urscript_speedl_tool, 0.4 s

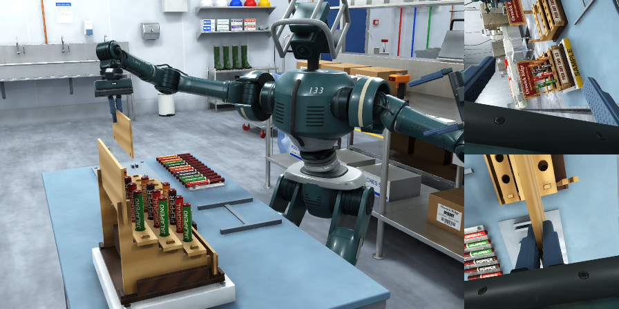R -363 288 1510, 9 98 -18, -91 1 -40, 6. L 435 200 1123, -89 34 31, 23 91 -35, 110. Base. Camera 567, 0 26 97, 100 2 0

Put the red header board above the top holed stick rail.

speedl(in_tool([0.214, 0.099, -0.002, 0.00, 0.00, 0.00]), a=5) # right
rq_move(255) # right
speedl(in_tool([0.000, 0.000, 0.000, 0.00, 0.00, 0.00]), a=5) # left
rq_move(0) # left
set_base([0.000, 0.000, 0.000])
